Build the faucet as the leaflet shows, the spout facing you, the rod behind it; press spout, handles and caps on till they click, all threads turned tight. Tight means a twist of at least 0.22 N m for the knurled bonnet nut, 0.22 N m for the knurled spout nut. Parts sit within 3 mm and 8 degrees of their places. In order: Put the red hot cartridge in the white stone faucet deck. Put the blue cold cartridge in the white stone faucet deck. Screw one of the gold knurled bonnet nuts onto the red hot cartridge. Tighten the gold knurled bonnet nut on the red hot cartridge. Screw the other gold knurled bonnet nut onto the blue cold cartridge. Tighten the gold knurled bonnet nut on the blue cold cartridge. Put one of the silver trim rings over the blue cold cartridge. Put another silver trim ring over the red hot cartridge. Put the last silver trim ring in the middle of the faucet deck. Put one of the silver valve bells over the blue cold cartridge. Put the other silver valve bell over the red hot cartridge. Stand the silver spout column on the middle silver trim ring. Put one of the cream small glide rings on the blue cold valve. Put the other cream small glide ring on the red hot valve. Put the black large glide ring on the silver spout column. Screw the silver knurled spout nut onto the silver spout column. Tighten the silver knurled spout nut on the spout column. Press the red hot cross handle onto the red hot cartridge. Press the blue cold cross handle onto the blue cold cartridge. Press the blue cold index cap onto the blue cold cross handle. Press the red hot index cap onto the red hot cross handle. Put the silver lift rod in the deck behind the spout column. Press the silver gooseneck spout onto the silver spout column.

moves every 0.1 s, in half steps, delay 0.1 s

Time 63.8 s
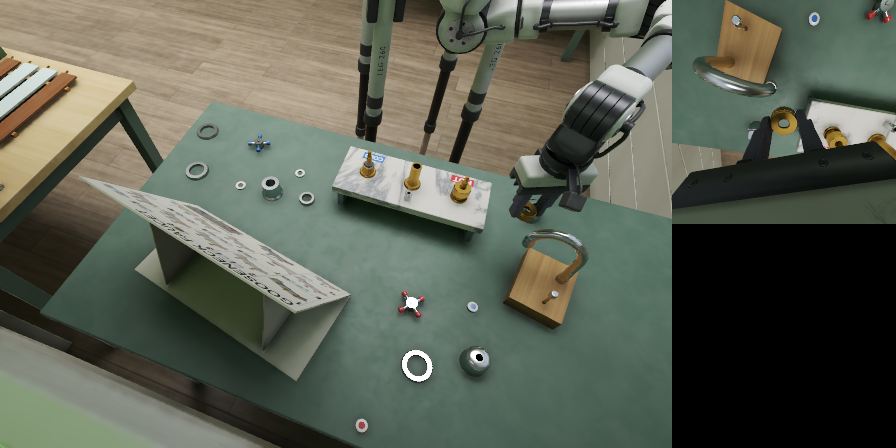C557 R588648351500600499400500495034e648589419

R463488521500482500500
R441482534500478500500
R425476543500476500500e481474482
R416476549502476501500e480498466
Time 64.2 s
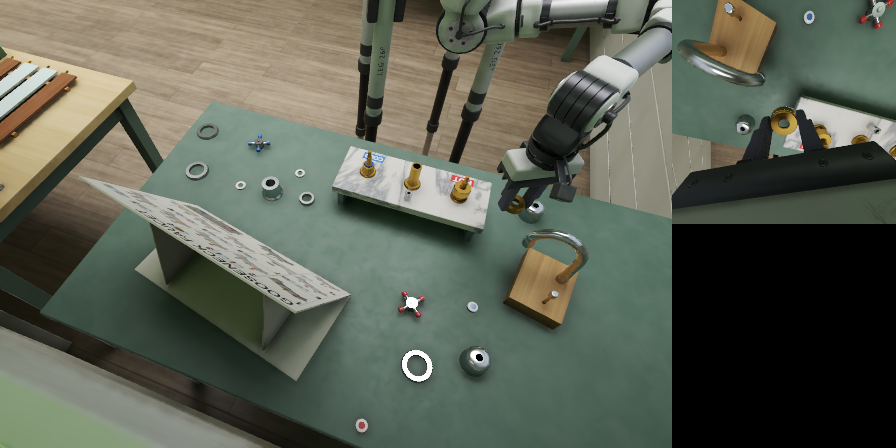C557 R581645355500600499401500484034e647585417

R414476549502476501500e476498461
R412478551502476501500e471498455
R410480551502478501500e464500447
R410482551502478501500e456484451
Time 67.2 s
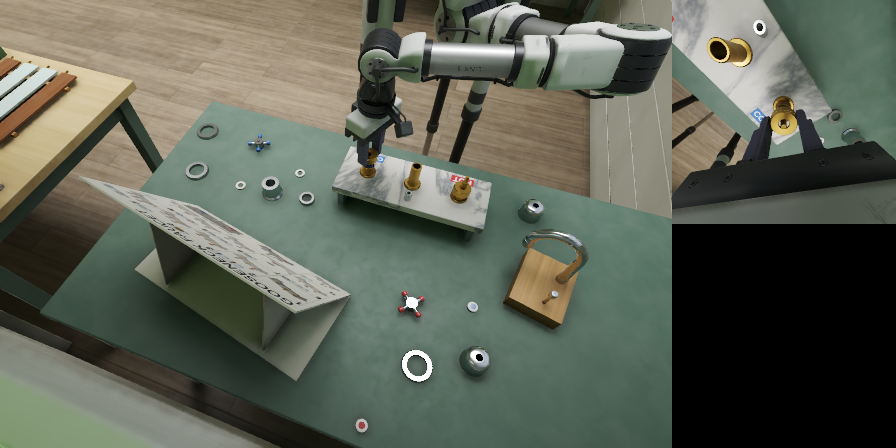C557 R518653390500600500430500429034e608587379

R500512500
R500510500
R500510500
R500510500
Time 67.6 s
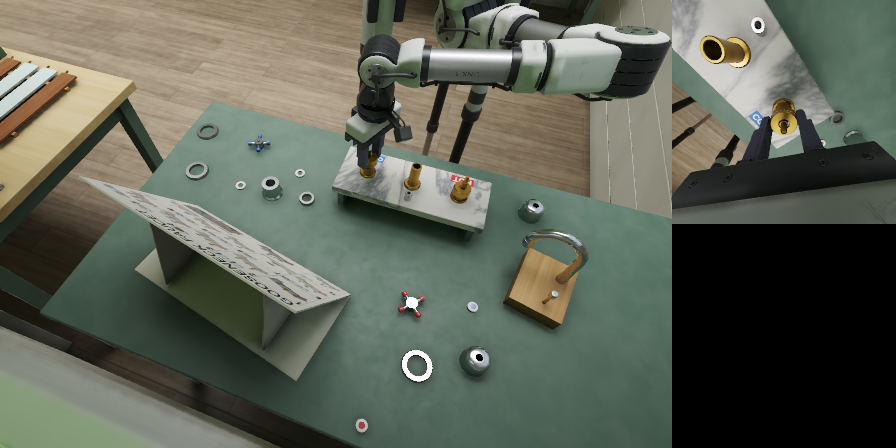C557 R518655390500600500430500429034e607588378

R500512500
R500512500
R500508500
hold
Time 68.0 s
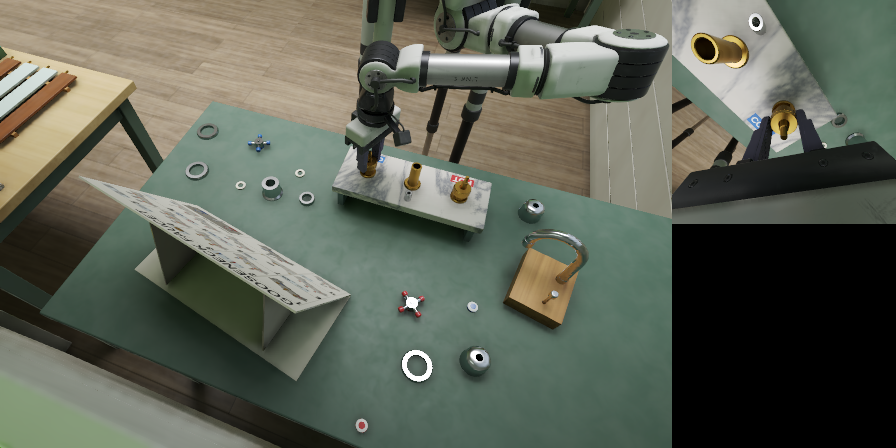C557 R518658390500600500430500429034e607589378

hold
R500502497500542500500
R501502498500586500500e503532492
R501502498498602499500
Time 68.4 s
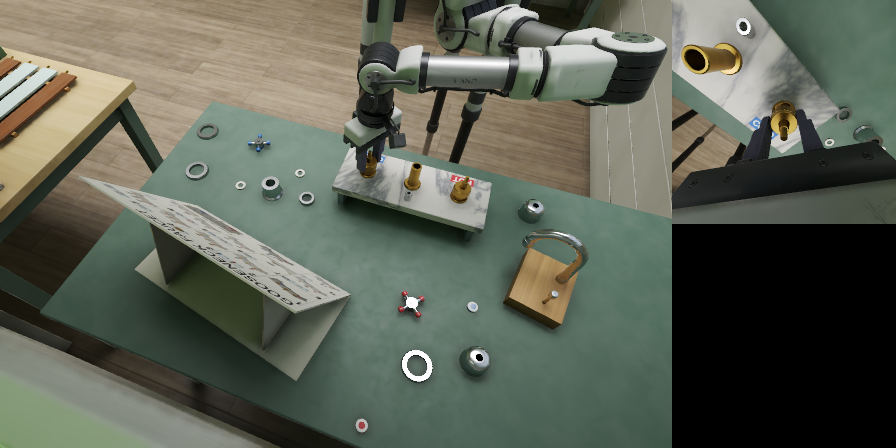C557 R518658390500600500417500445034e607590377

R501502498498604499500
R501502498498604499500
R501502498498604499500e500532493
R501502498498604499500
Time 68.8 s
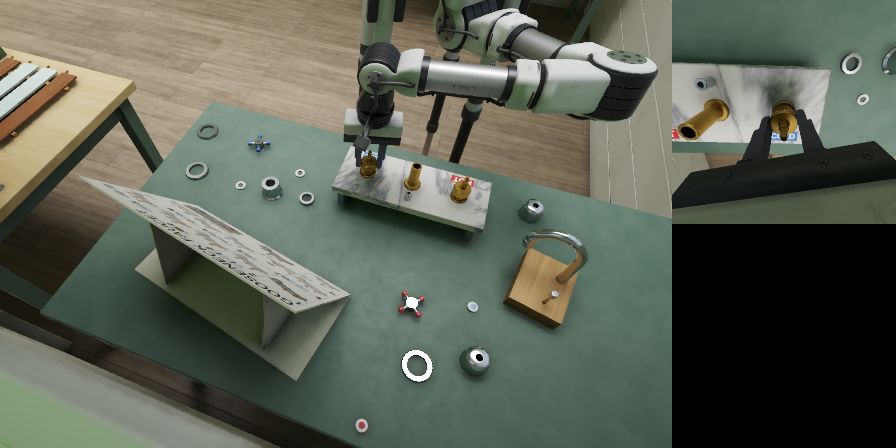C557 R518658390500600500402500519034e608596376

R501502498498604499500
R501502498498604499500
R501502498498604499500
R501502498497602500500
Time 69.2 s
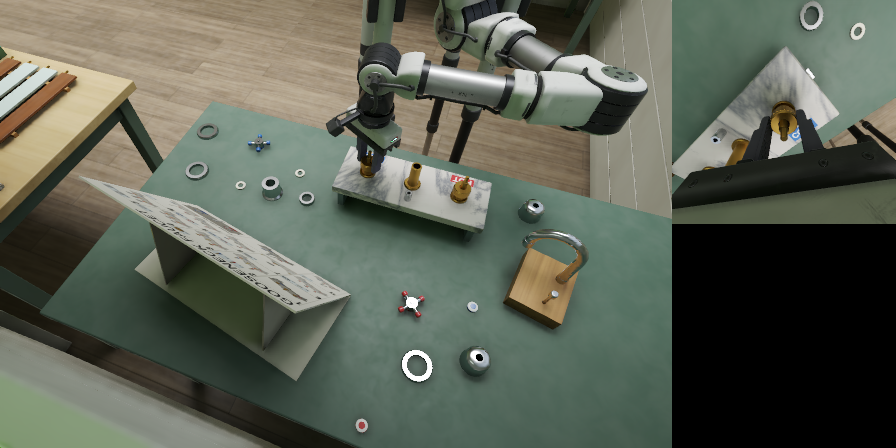C557 R518658390500600501443499582034e607602375

R501502498497598500500e495526497
R501502498497576500500
R501502498497550500500
R501502498497538500500
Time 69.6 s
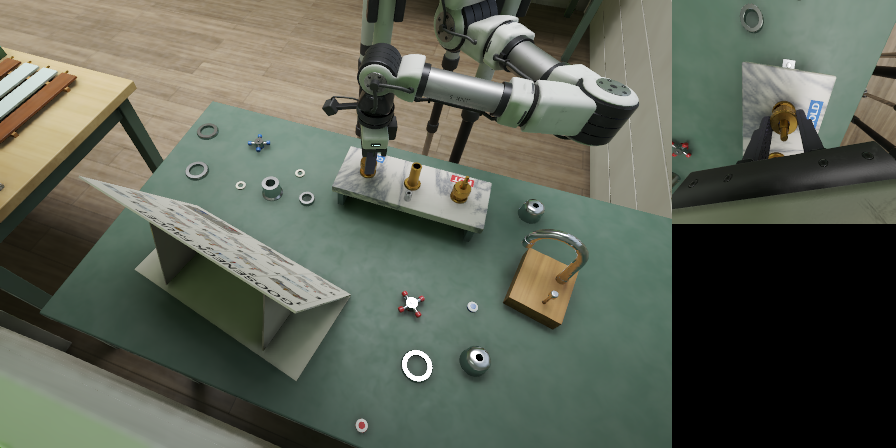C557 R518658390500600501503499600034e607607374

R501502498497534500500
R501502498497534500500
R501502498497540500500
R501502498496564499500
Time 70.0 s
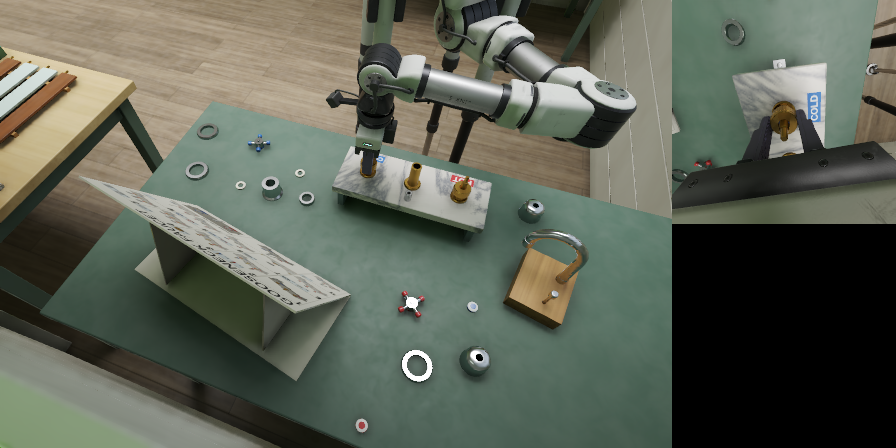C557 R518658390500600501529499596034e607608374

R502502497496588499500
R502502497497600500500e498522499
R501500498497604500500e498516499
R501500498497604500500e503484502
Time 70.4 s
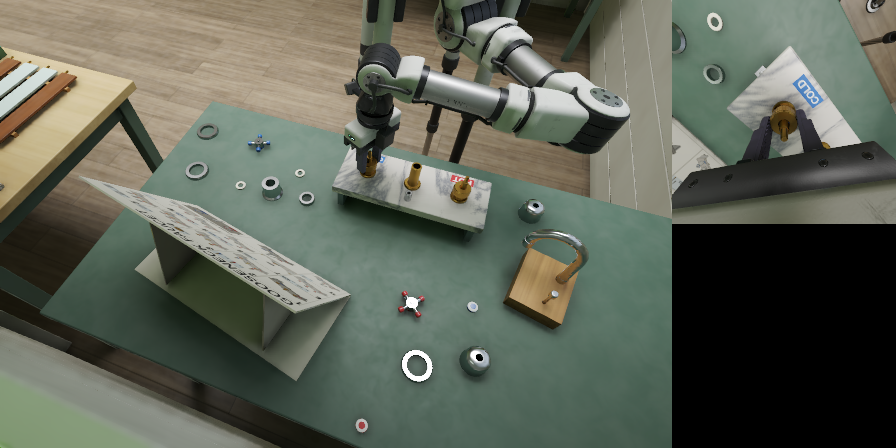C557 R518658390500600501581499559034e606611373

R501500498497598500500
R501500498497574500500
R501500498499550502500
R501500498499538502500
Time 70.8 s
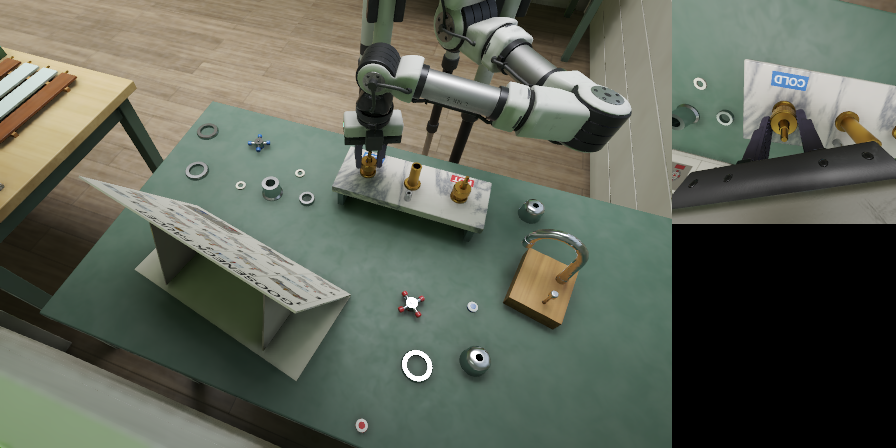C557 R518658390501600500600500500034e606610373

R501500498499534502500
R501500498499534502500
R501500498500540500500
R501500498500562500500
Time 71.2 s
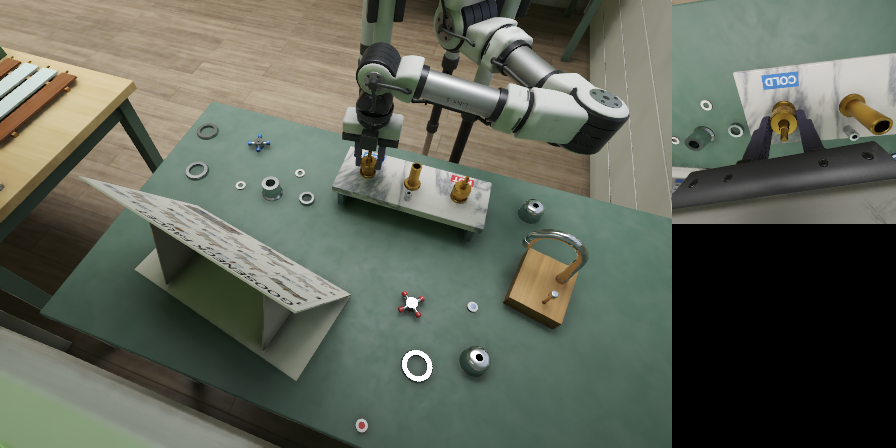C557 R518658390500600500596500473034e606612373

R501500498499588502500e507478505
R501500498500600500500
R501502498498602499500
R502500497498604499500
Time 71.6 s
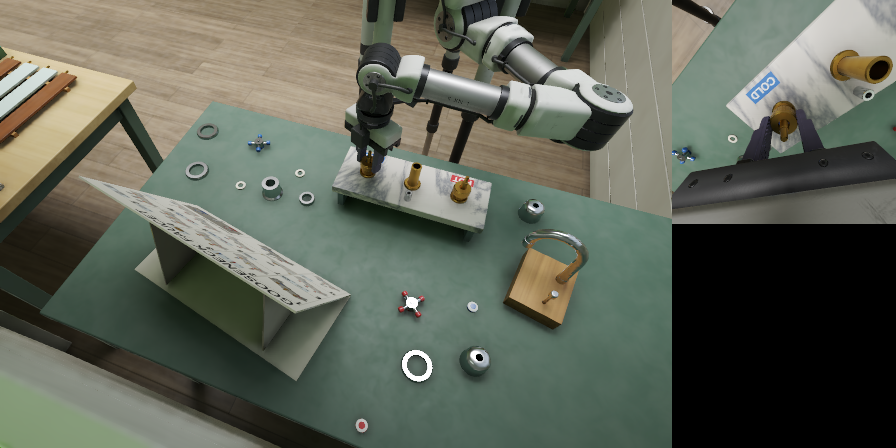C557 R518658390500600500560500420034e606610373

R502502497498596499510
R502502497498558499500
R501502498500512500500
R501502498500458500500
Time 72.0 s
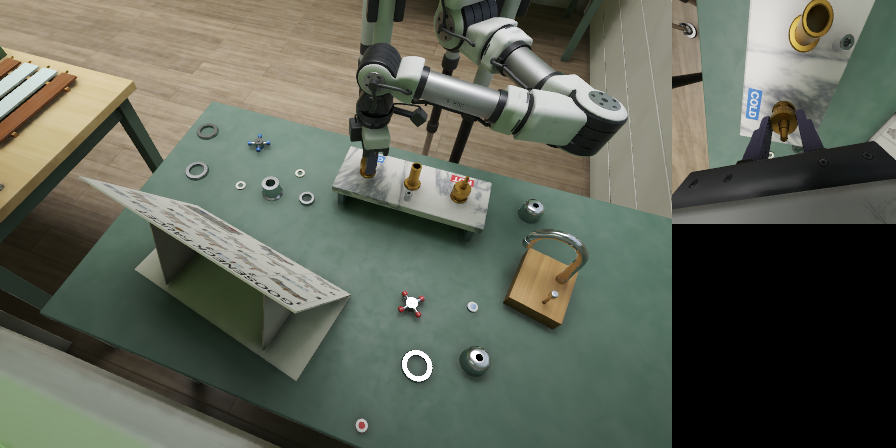C557 R518658390500600500510500400038e606613373

R501500498500418500500
R500498500500400500500
R500498500500394500500
R500500500500394500500
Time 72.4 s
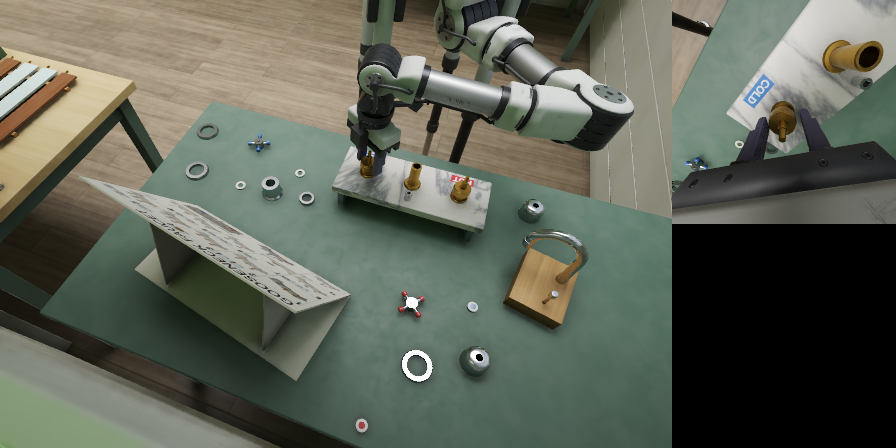C557 R518658390500600500565500424044e607610373

R500500500500394500500
R499500502500394500500
R500500500500394500500
R500500500502394501500
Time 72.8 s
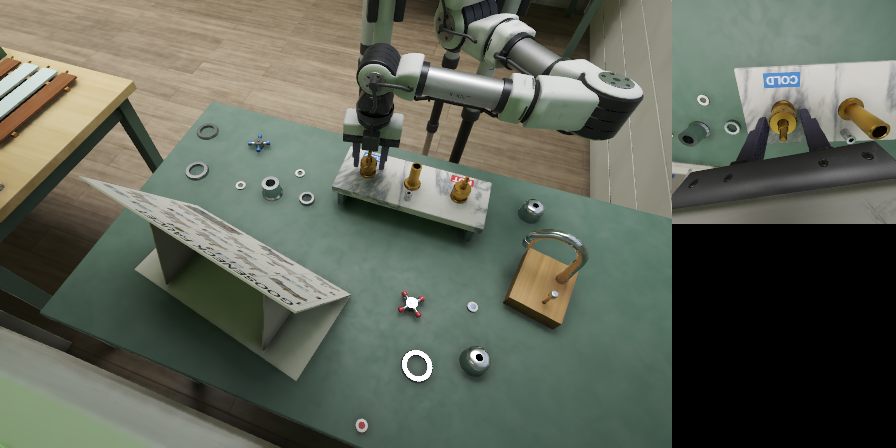C557 R518658390501600500600499493044e607604374

R500500500502394501500
R500500500502394501500
R500500500500394500500e502480504
R500498500500394500500
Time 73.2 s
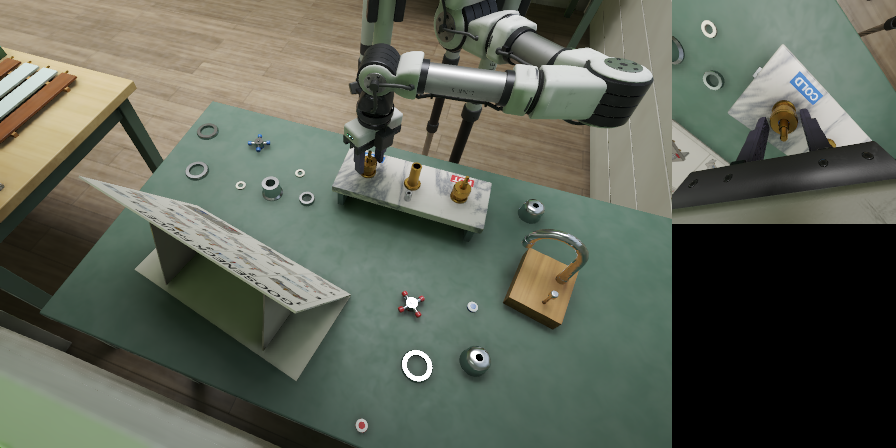C557 R518658390500600500575500567044e607599375

R499498502499396502500
R500500500499396502500
R500500500502394501500
R498500499502394501500
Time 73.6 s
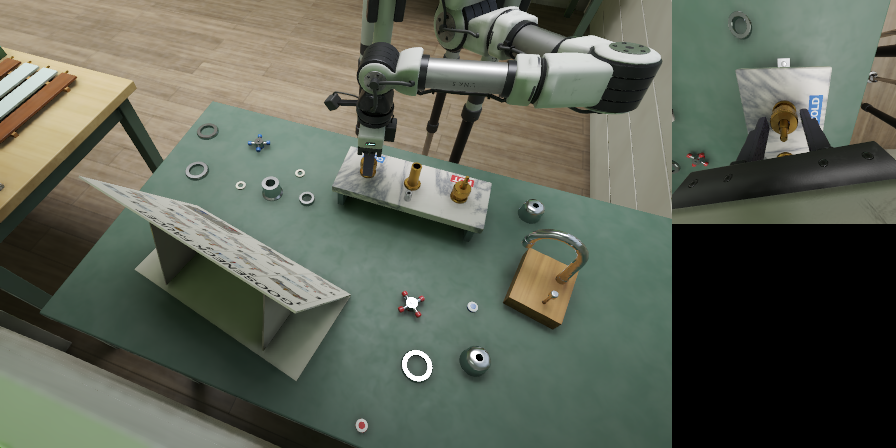C557 R518658390500600500505500600044e607593376

R500500500502394501500
R500500500500394500500
R500500500500394500500e498480506
R499500502500394500500e502508497
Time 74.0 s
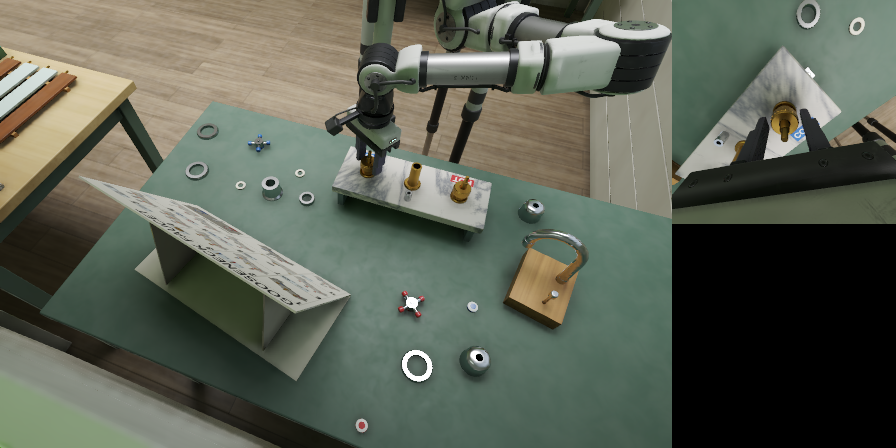C557 R518658390500600500432500573044e607586378

R499500502500394503500
R500500500502394501500e500492503
R500498500500394500500e500508497
R498500499500394500500
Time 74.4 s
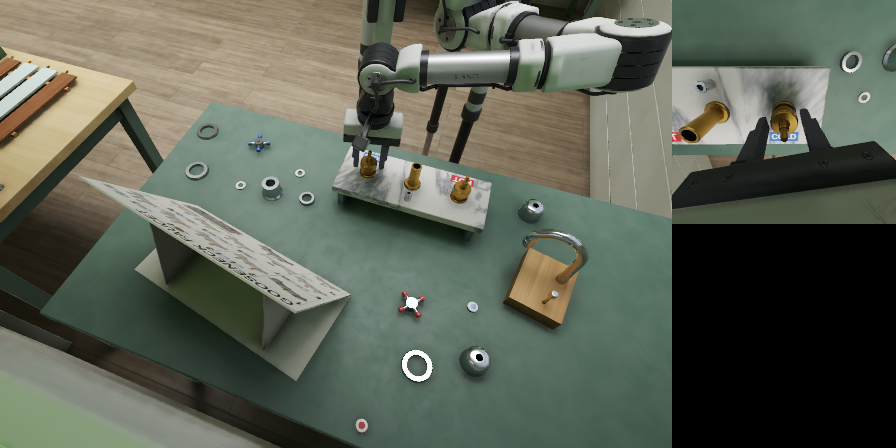C557 R518658390500600500400500502044e607585379

R500500500502402501460e498484506
R500500500500436500460
R500500500500474500460
R500500500500494500500
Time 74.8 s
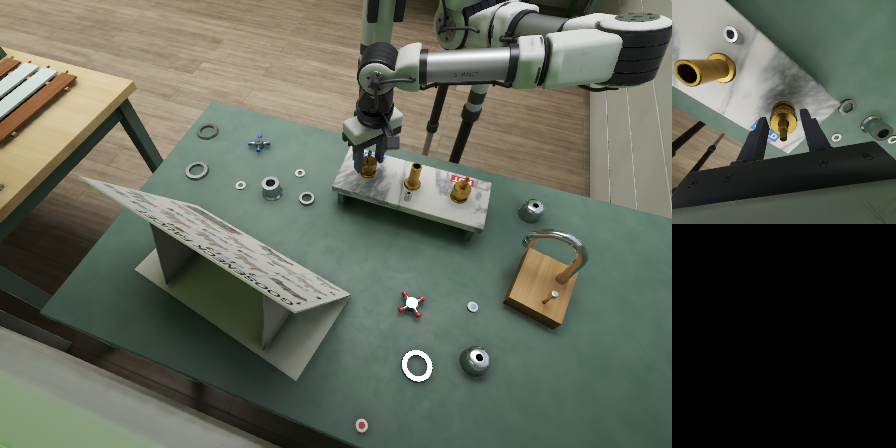C557 R518658390500600500415500447040e607584379

R498500499500498500465
hold
hold
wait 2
R498500499500544500500
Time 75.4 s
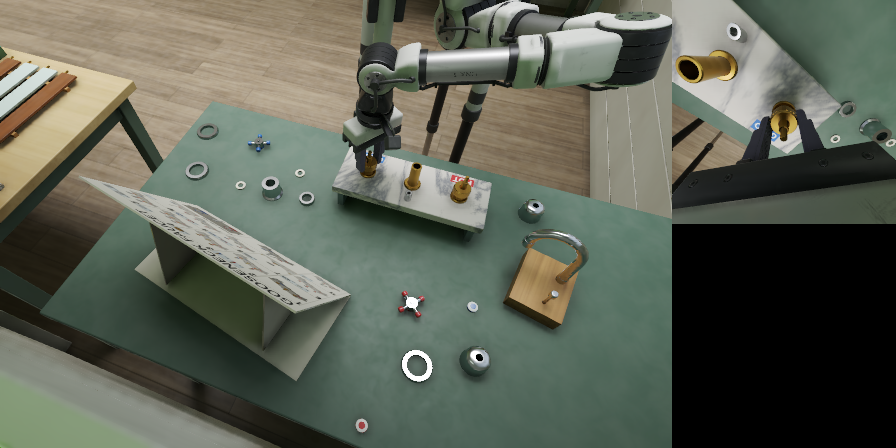C557 R518658390500600500416500446035e606583379

R498500499500590500500
R500500497500606500500
R500500497500608500500
R500500497497608500500
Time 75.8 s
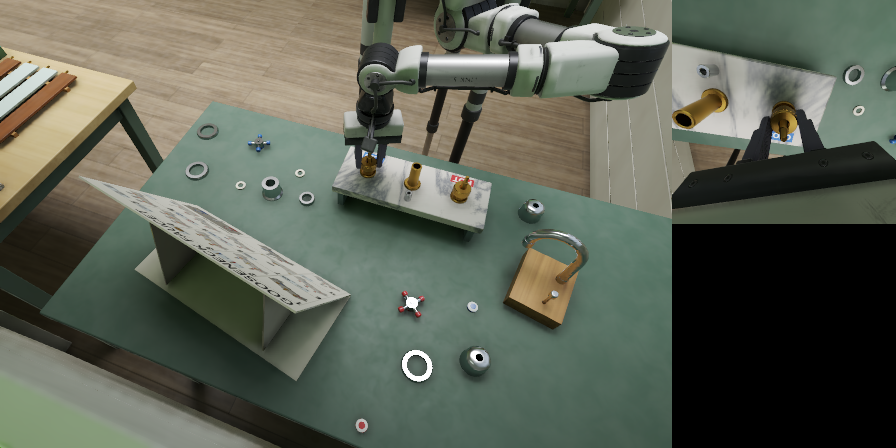C557 R518658390500600501400500504035e607588378

R500500497497608500500e504536491
R500500497498608499500
R500500497498608499500
R501500498498608499500
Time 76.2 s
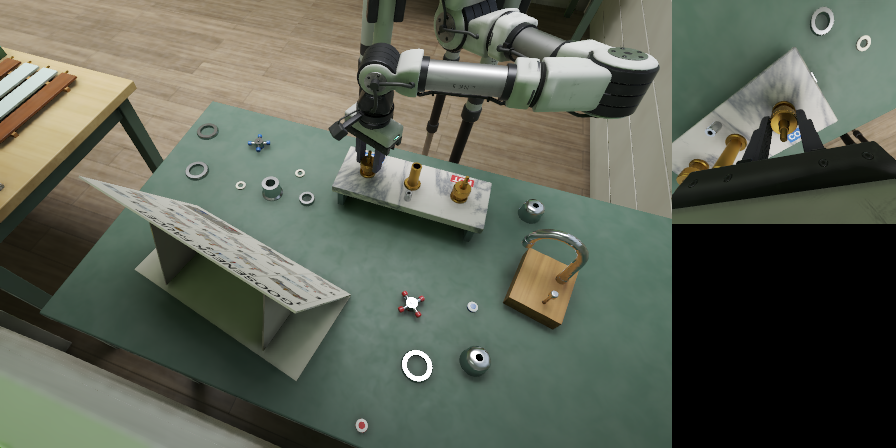C557 R518658390500600500433500574035e607595376

R501500498498608499500
R501500498498608499500
R501500498497606500500e501528496
R501500498497606500500
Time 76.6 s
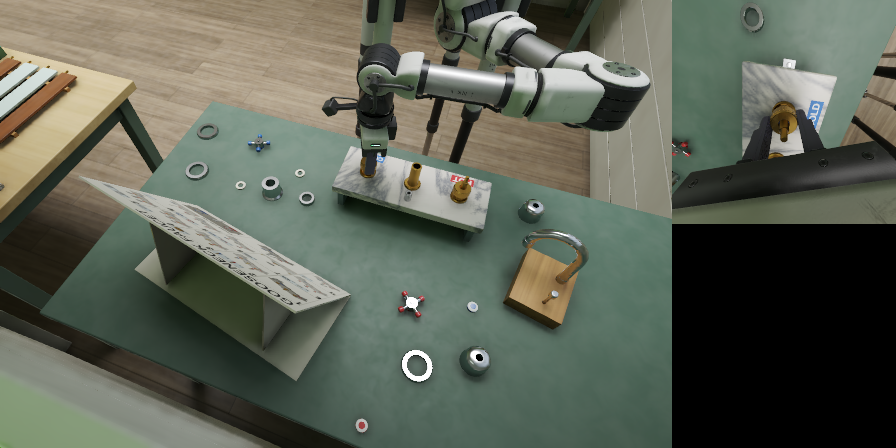C557 R518658390500600501508499600035e607601375

R501500498498606499500
R501500498498606499500
R501500498497606500500
R501500498497606500500e500526497
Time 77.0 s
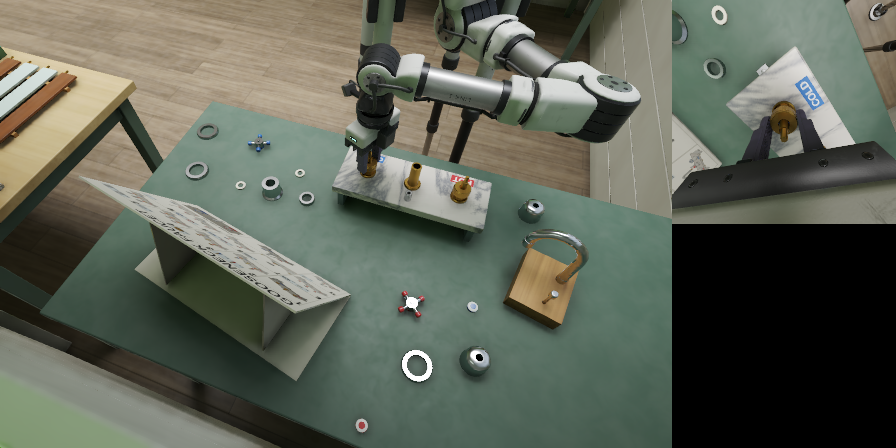C557 R518658390500600501577499564035e607606374

R501500498498602499500
R501500498500576500500
R501500498500550500500
R501500498498538499500
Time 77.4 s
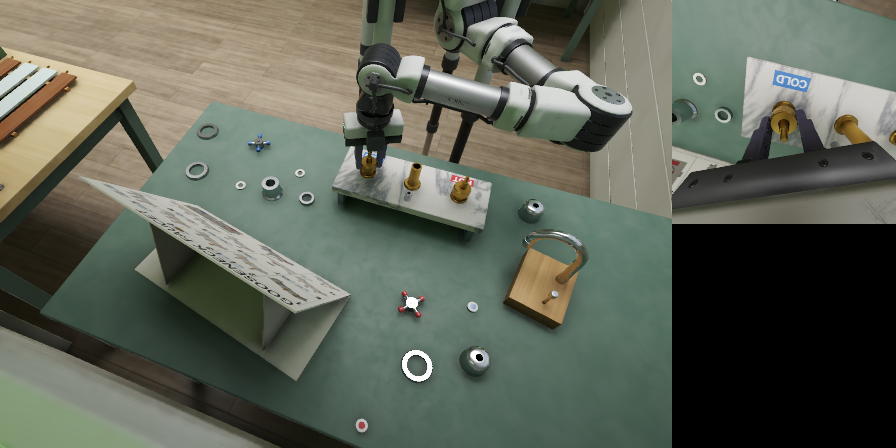C557 R518658390500600501600500505035e606610373

R501500498500534500500
R501500498500534500500
R501500498498540499500
R501500498497564500500
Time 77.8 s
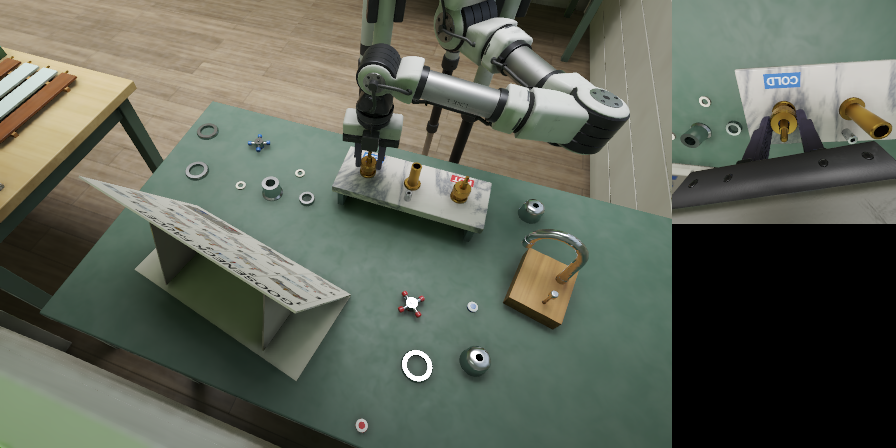C557 R518658390500600501598500478035e606612373

R501500498497590500500e508482503
R501500498498604499500
R501500498498606499500
R502500497498606499500
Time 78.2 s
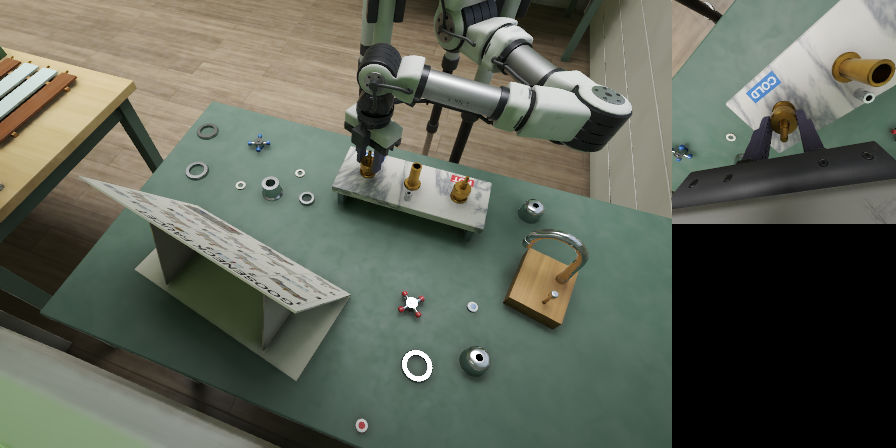C557 R518658390500600500562500422035e606611373

R502500497498598499510
R502500497498560499500
R502500497498512499500
R502500497498458499500
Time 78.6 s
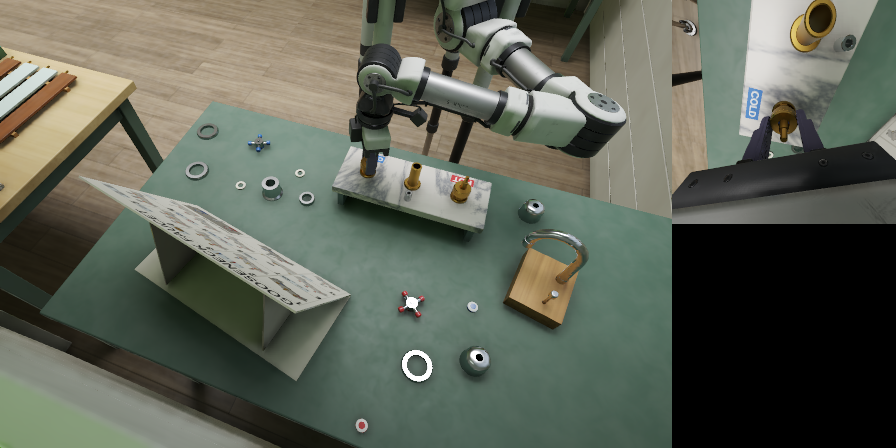C557 R518658390500600501511501401036e606614373

R500500500500418500500
R499500502500400500500
R500500500500394500500
R500500500500394500500
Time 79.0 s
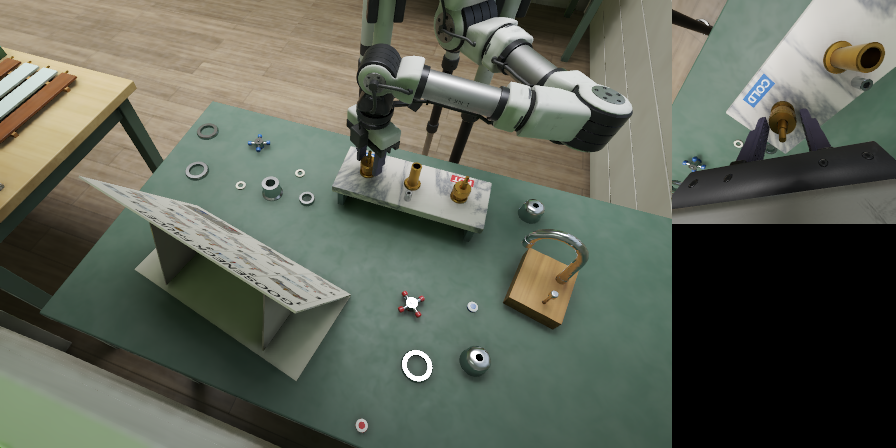C557 R518658390500600500566500425045e606610373

R500500500502394501500
R500500500502394501500
R499500502500394500500e502482501
R499500502500394500500
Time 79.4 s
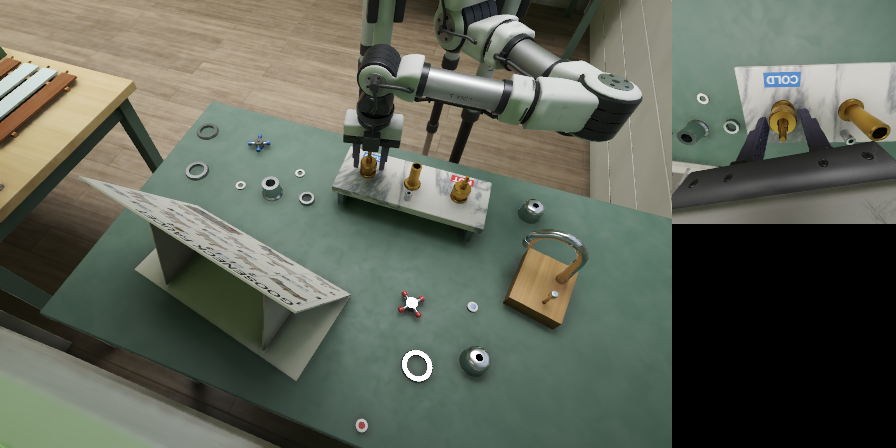C557 R518658390500600500600500495045e607605374

R499500502500394503500
R500500500502394501500
R500500500502394501500
R500500500500394500500
